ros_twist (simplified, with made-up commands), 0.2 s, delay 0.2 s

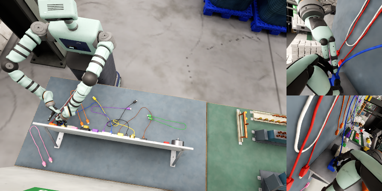R 615 -92 68, 94 -3 -35, 4 100 0, 62, tips 13 -10 103, 14 92 103, 5 37 62. L 633 -38 61, 53 2 -85, 0 100 3, 7, tips 14 -25 92, 15 -51 92, 5 -38 53. Base. Camera 764 527 1290, -36 0 -93, -15 99 6

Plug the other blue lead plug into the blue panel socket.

right_twist: {linear: {x: -0.135, y: -0.024, z: 0.046}, angular: {x: 0.00, y: 0.00, z: 0.00}}
right_gripper: {position: 0.055}
right_thumb: {thumb_x: 0.000, thumb_y: 0.000, thumb_z: 0.000}
right_index: {index_x: 0.003, index_y: 0.036, index_z: -0.003}
right_middle: {middle_x: 0.000, middle_y: 0.000, middle_z: 0.000}
left_twist: {linear: {x: 0.002, y: 0.004, z: -0.001}, angular: {x: 0.00, y: 0.00, z: 0.00}}
left_gripper: {position: 0.009}
left_thumb: {thumb_x: 0.000, thumb_y: 0.006, thumb_z: -0.001}
left_index: {index_x: -0.006, index_y: -0.011, index_z: 0.001}
left_middle: {middle_x: 0.000, middle_y: 0.000, middle_z: 0.000}
cmd_vel: {linear: {x: 0.002, y: 0.000}, angular: {z: 0.00}}
